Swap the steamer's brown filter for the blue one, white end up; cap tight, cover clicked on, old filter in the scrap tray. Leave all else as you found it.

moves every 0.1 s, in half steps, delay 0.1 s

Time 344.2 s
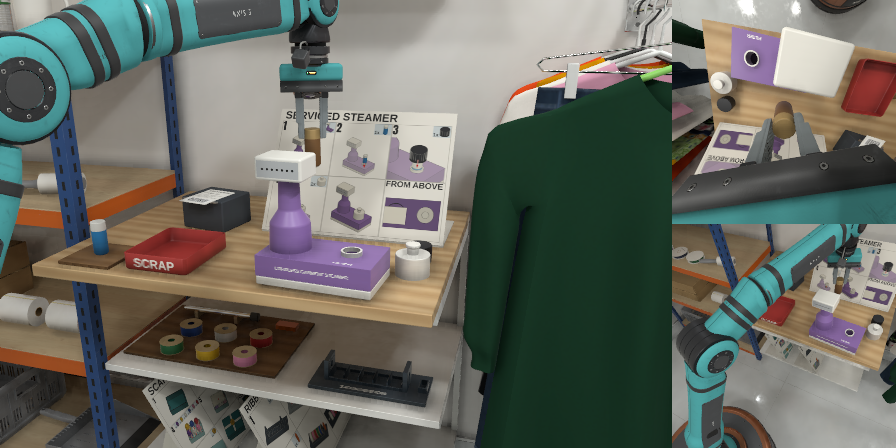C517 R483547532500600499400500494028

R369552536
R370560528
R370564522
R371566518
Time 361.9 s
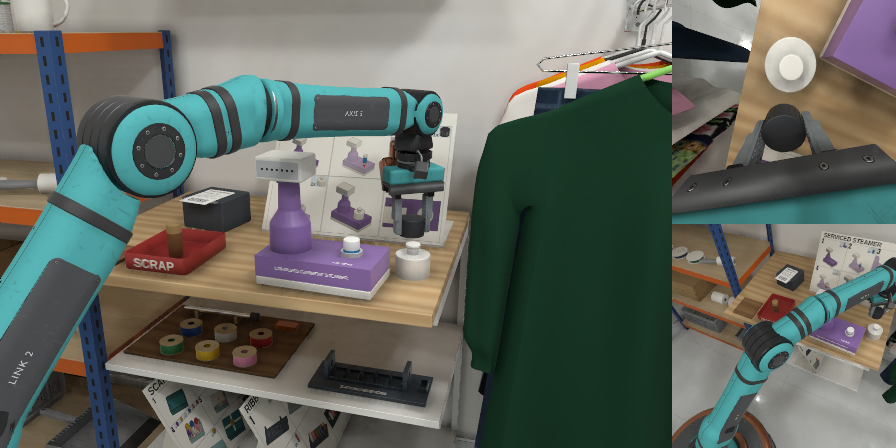C517 R533590534500600500404500472049

R412418432500488500500
R409436417500488500500
R411450407500488500500
R412468401500490500500
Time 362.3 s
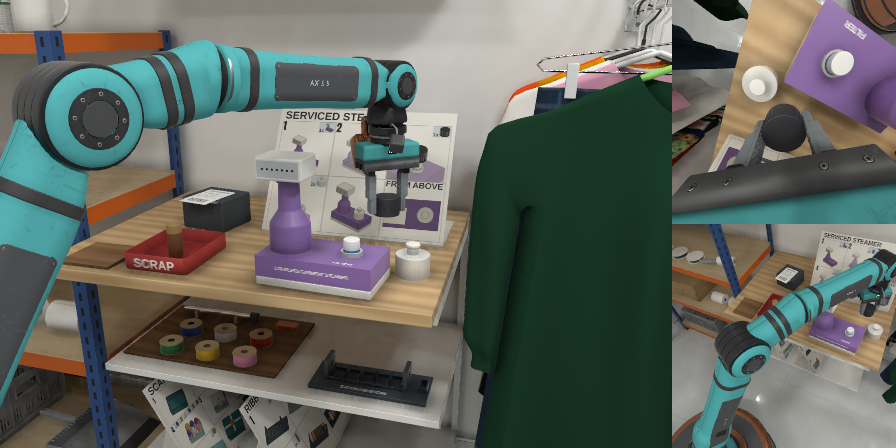C517 R519579522500600500406501465049

R417482401499490502500
R431494418497492501500
R447500438497494501500
R468502463
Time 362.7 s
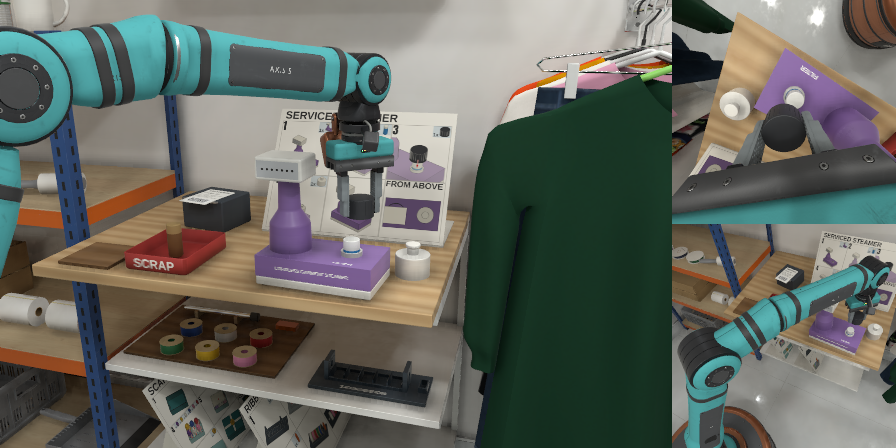C517 R507577508500600500408500461049

R484500482500498500500
hold
hold
hold
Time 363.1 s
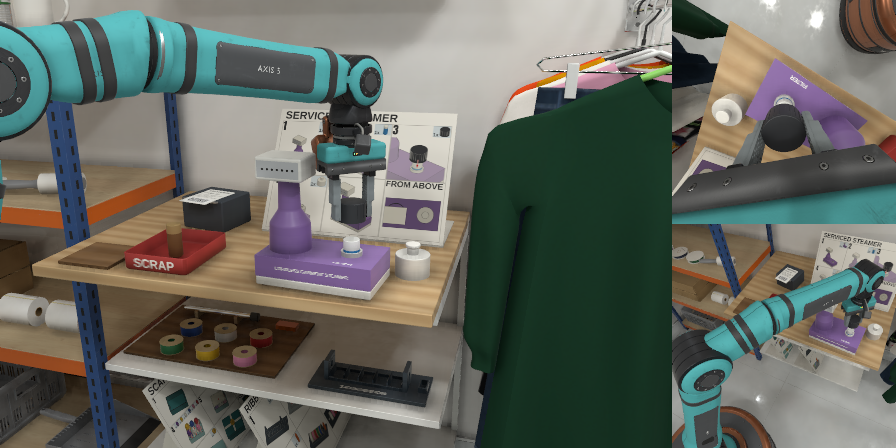C517 R505577506500600500408500460049

R497514497
R497530497
R497548497
R499554497
R499556497
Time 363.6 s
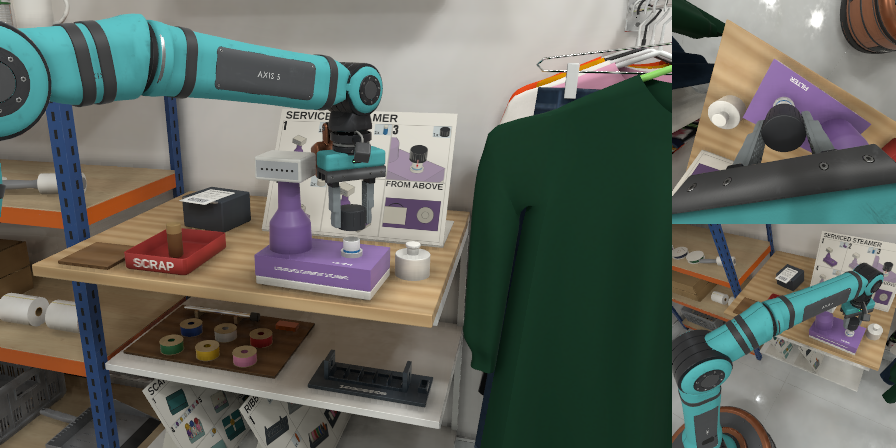C517 R505583506500600500408500460049

R499550497
R498540499
R498528499
R498516499
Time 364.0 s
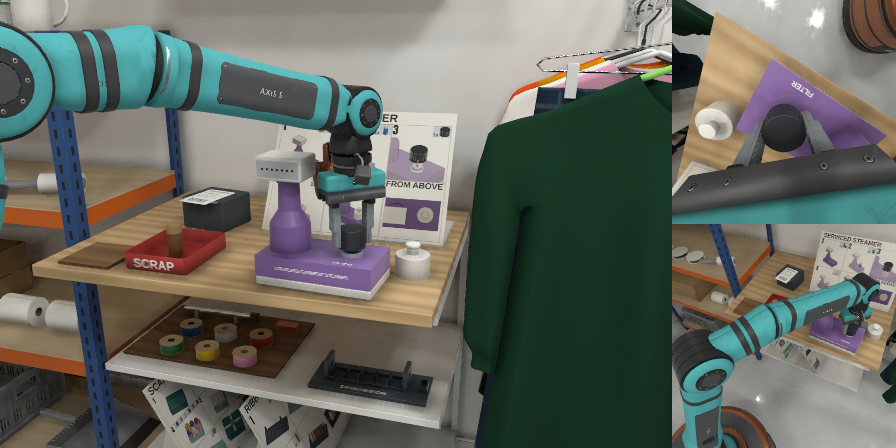C517 R505591505500600500408500460049

hold
R498502499502500501500
hold
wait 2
R498502499502544501500
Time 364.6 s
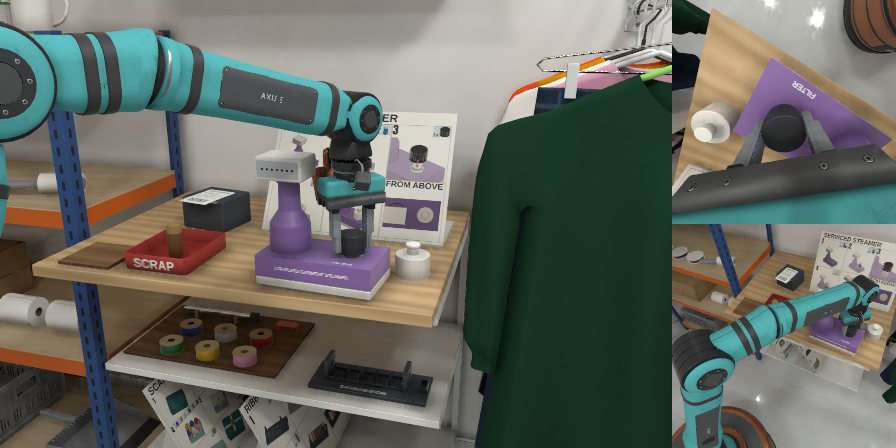C517 R505592505500600500408500460049

R498502499502590501500
R498502499502626501500
R498502498502640500500
R498502498500644500500
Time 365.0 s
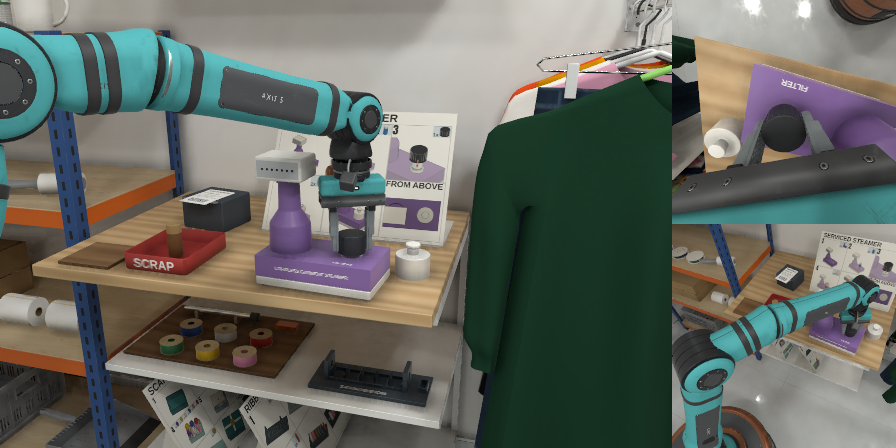C517 R505592505500600500400500506049

R498502498500646500500
R499502498500626500500
R499502498502586499500
R499502499501546499513
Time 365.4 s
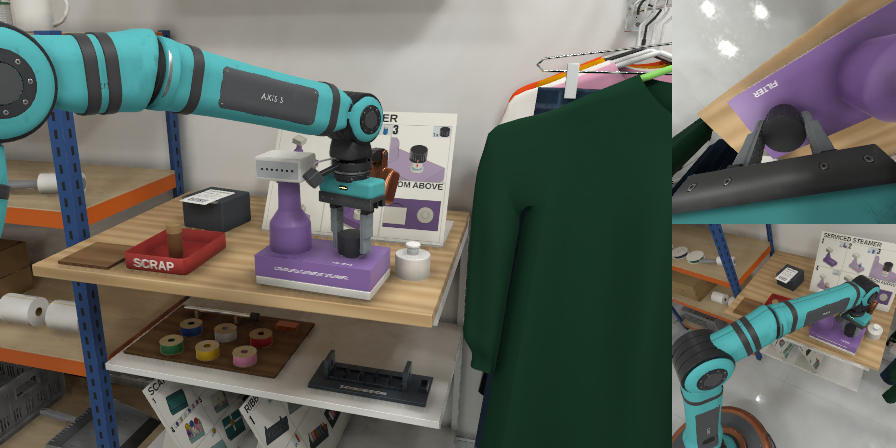C517 R505592506500600500431500573049

hold
hold
R498496499500502500500
R498496499500480500500
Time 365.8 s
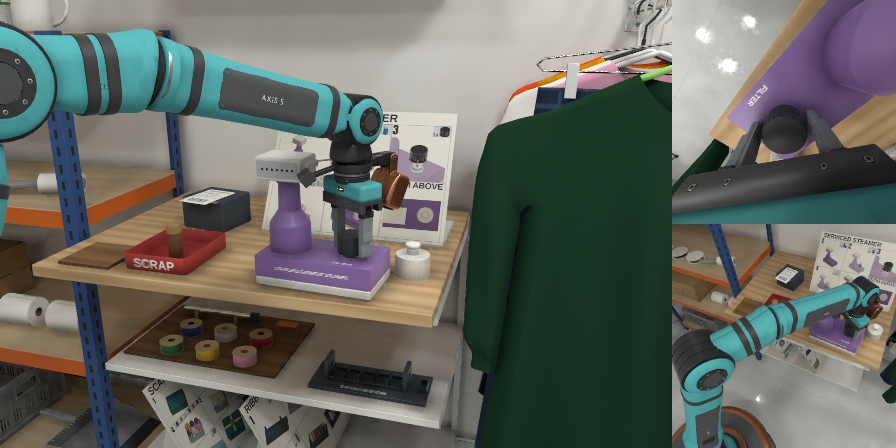C517 R505593505500600500442500581062

R498496499500438500500
R498496499500396500500
R499496499500370500500
R499498498500360500500
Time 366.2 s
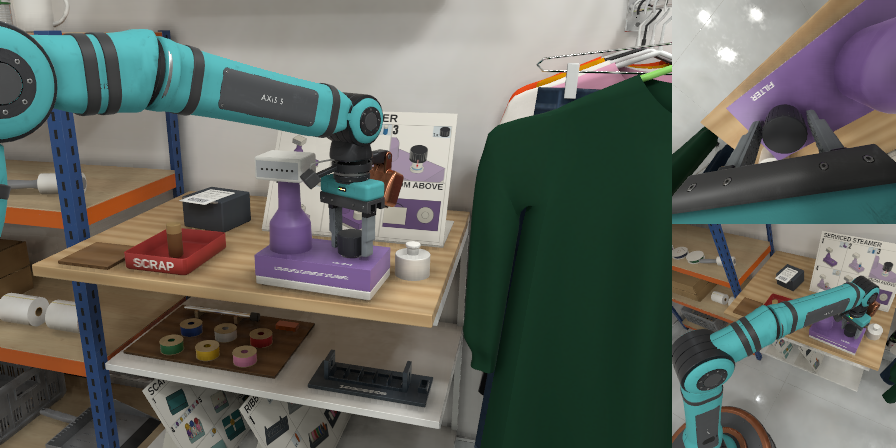C517 R505593505500600500417500555062

R497498499500356500500
R498498499500358500500
R498496500500390500500
R498498500500432500460
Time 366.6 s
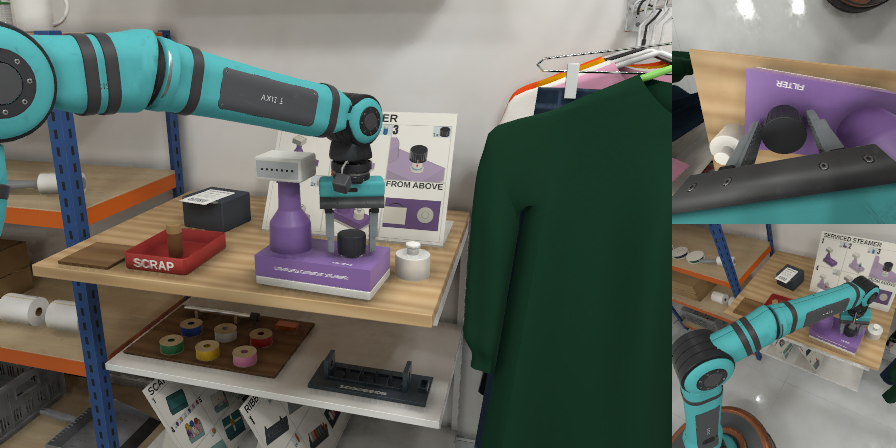C517 R505593505500600500402500479062

R498498499500470500460
R499498497500494500460
R499498497500536500490
R499498497500584500490
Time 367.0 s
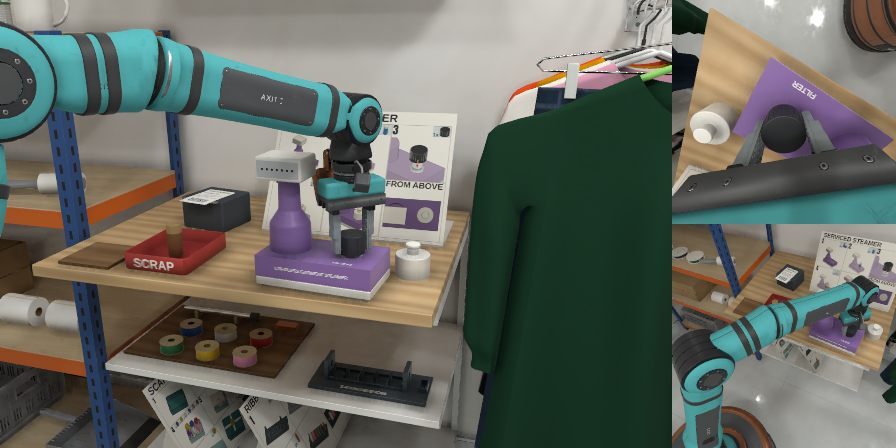C517 R505593506500600500408500461049

R499498497500620500490
R499498498500638500500
R498498498500644500500
R498498498500644500500
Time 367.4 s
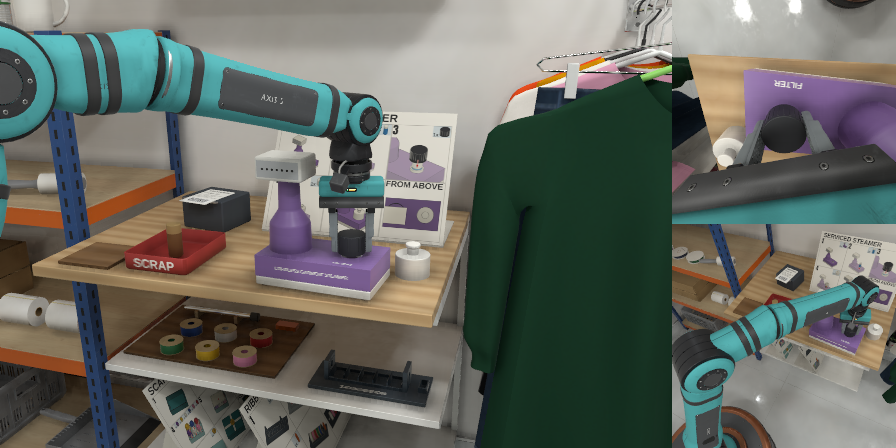C517 R505593506500600500403500524049

R497498499500628500500
R499498498500590500500
R499496499500550500513
hold
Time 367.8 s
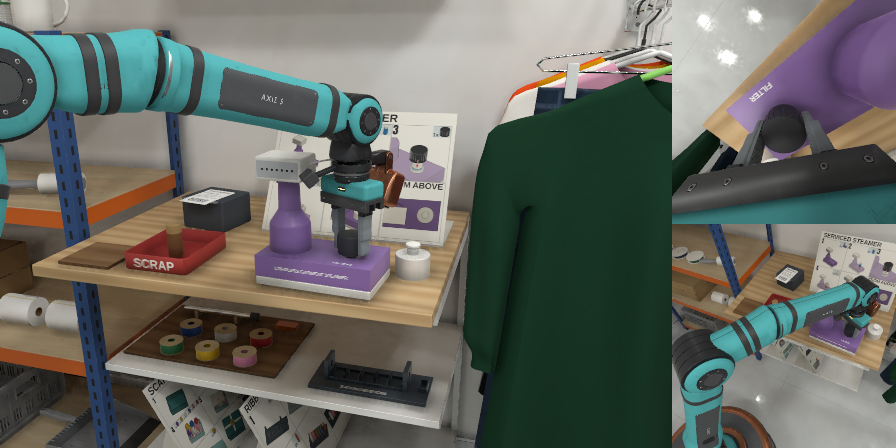C517 R505593506500600500437500578049

hold
hold
R498498499500482500500
R498498499500442500500
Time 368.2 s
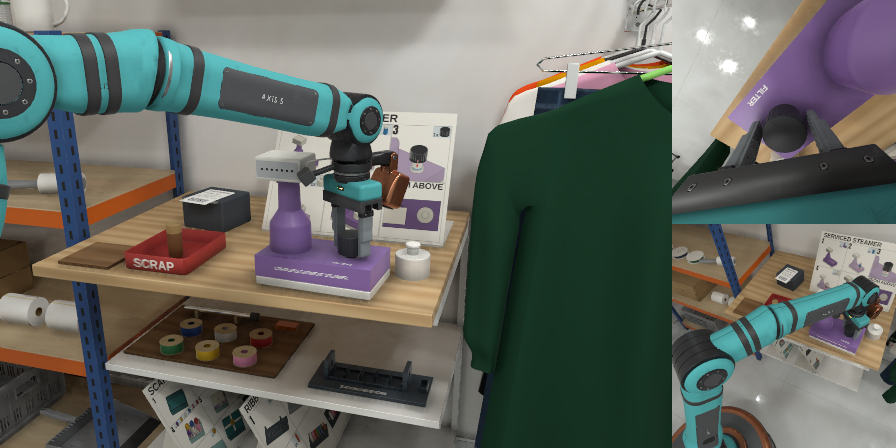C517 R505593505500600500442500581062

R498498499500400500500
R498498499500372500500
R497498500500360500500
R497498499500356500500
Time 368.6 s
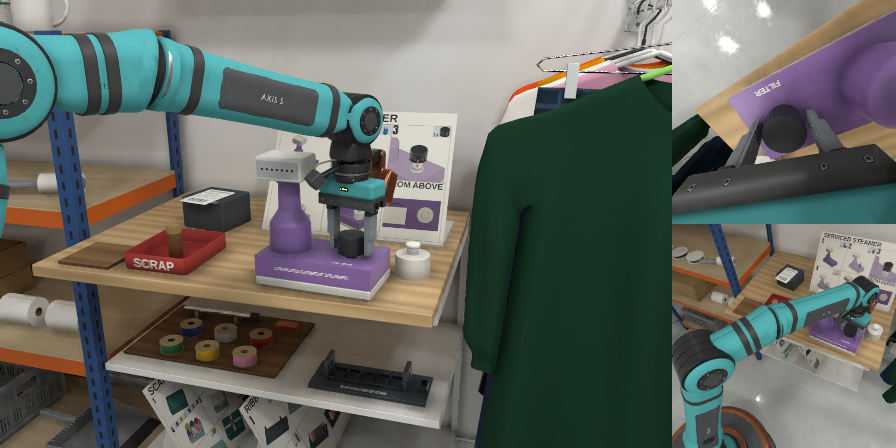C517 R505593505500600500408500540062

R497498499500356500500
R500496498500386500500
R500496498502428500460
R500496500502466501460
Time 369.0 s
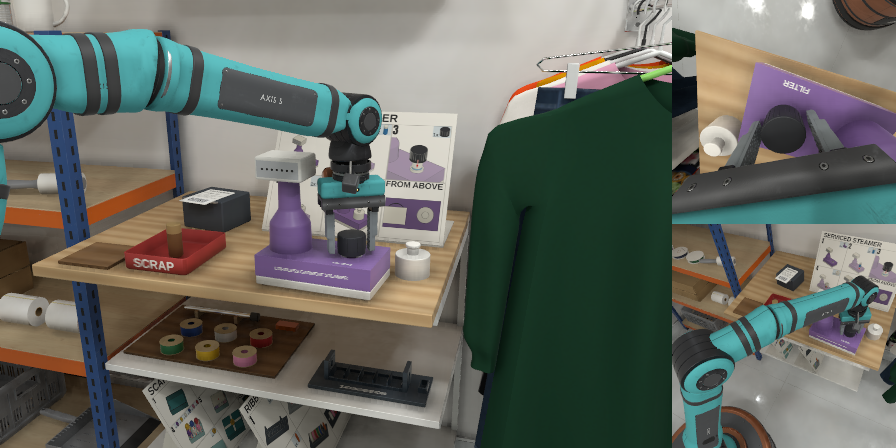C517 R505593505500600500405500468062

R498498499500490500460
R498498499500530500490
R498498499500576500490
R498498499500614500490
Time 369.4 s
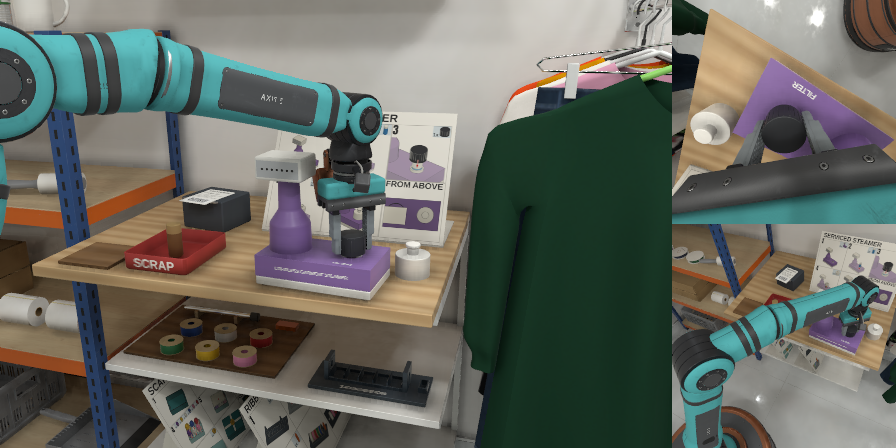C517 R505593505500600500405500468049

R498498499500634500500
R498498500500642500500
R498498500500644500500
R498498501500634500500
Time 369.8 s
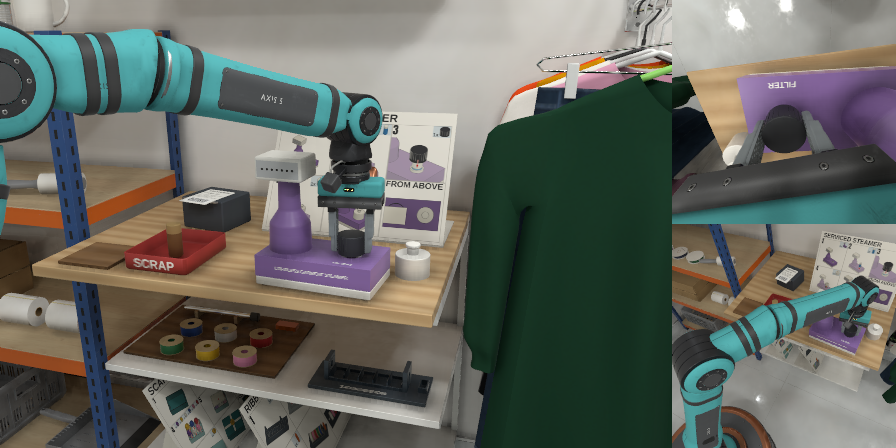C517 R505593505500600500408500540049

R500498500500596500500
hold
hold
hold
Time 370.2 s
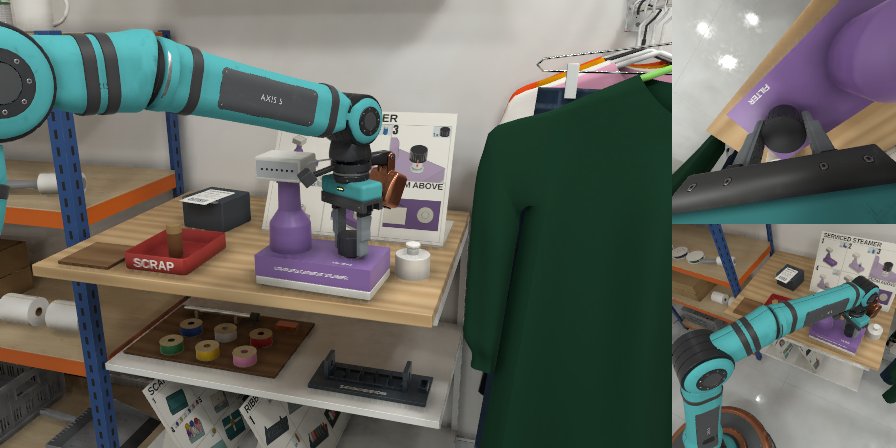C517 R505593505500600500439500579049

hold
R498496499500500500513
hold
hold
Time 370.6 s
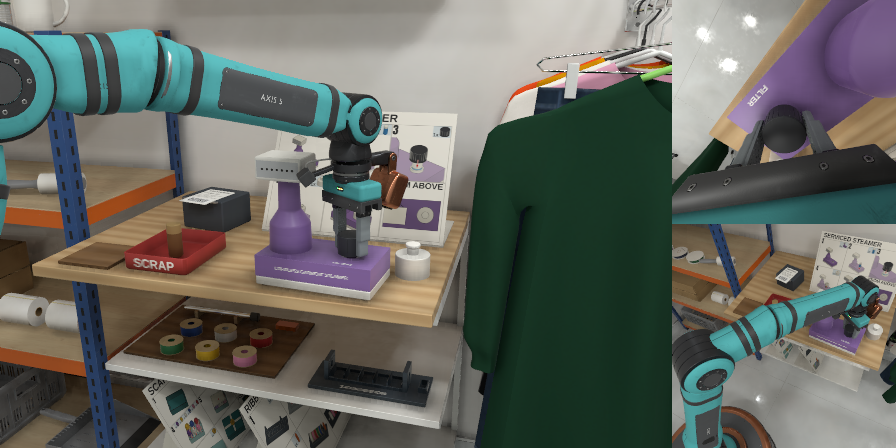C517 R505593505500600500440500580062

R498496499500472500500
R498498499500428500500
R498498499500390500500
R499498499500368500500
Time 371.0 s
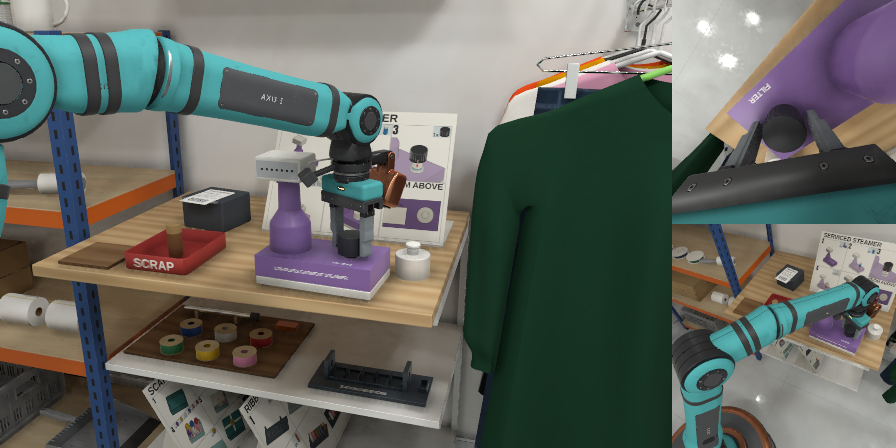C517 R505593505500600500425500566062

R499498498500360500500
R499498498500358500500
R500498498500364500500
R498496500500400500500
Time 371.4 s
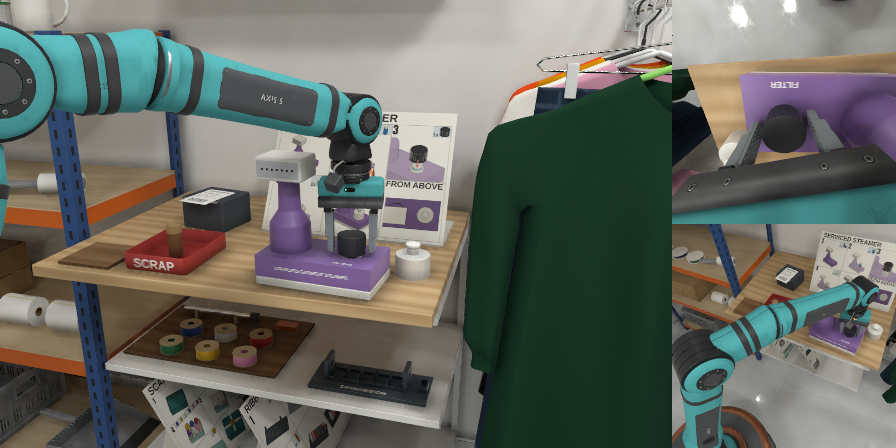C517 R505593505500600500400500494062

R498496500502442500460
R498496499502476501460
R498498499500500500460
R498498499500546500490
